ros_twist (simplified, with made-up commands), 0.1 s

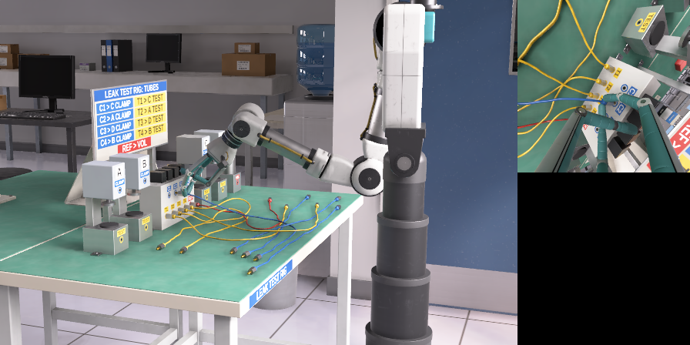R 615 -256 94, 64 -10 -76, 75 -12 65, 35, tips 0 53 154, 9 0 199, -9 1 199. Base. Camera -22 1854 562, 20 -96 -18, -98 -20 0

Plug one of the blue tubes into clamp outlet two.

twist: {linear: {x: 0.010, y: 0.002, z: 0.010}, angular: {x: 0.00, y: 0.00, z: 0.00}}
gripper: {position: 0.041}
thumb: {thumb_x: 0.000, thumb_y: 0.000, thumb_z: 0.000}
index: {index_x: 0.000, index_y: 0.000, index_z: 0.000}
middle: {middle_x: 0.000, middle_y: 0.000, middle_z: 0.000}
cmd_vel: {linear: {x: 0.000, y: 0.000}, angular: {z: 0.00}}
